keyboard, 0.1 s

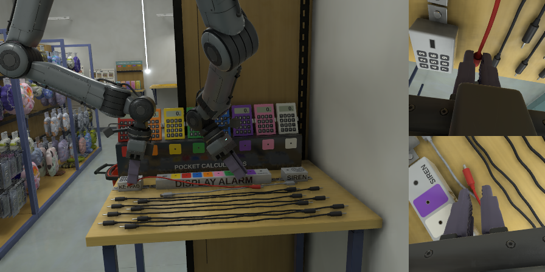R 97 335 973, 56 80 -22, -37 0 -93, 16. L -223 332 950, -21 98 -2, 9 -1 -100, 10. Base. Camera 1185, -1 22 98, 100 4 0

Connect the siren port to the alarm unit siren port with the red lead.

L> r3 e1 l2 x10
